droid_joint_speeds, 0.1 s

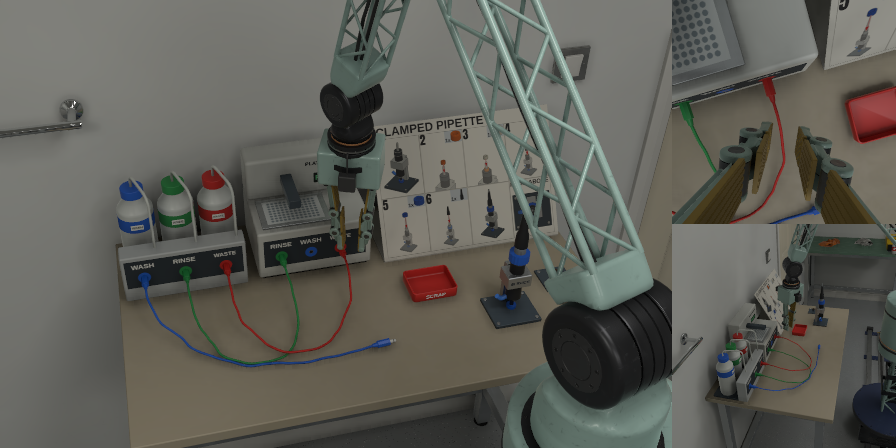R joints 72 40 120 -12 16 52, 215 -651 148, -3 -9 -100, -92 39 0, 30. Torso joints 233. Camera 565 694 1230, -18 -78 -60, -97 23 0

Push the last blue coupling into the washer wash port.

[-0.04, -0.11, 0.20, -0.09, -0.06, 0.82, 0.83, 0.000]
